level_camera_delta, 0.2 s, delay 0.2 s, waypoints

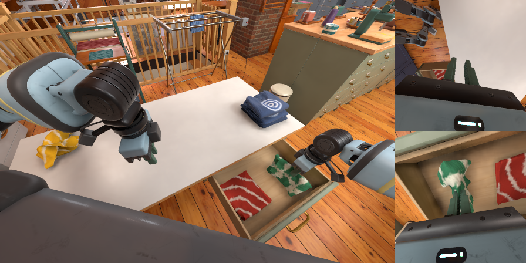R 409 553 238, -3 100 -5, -89 -5 -45, 4. L -124 336 194, 7 100 2, -15 -1 99, 20. Base. Head 12 50. Camera 1316, 0 77 64, 100 0 0

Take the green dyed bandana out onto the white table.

R471468495499500506496 L500500500 B500500500 E498500
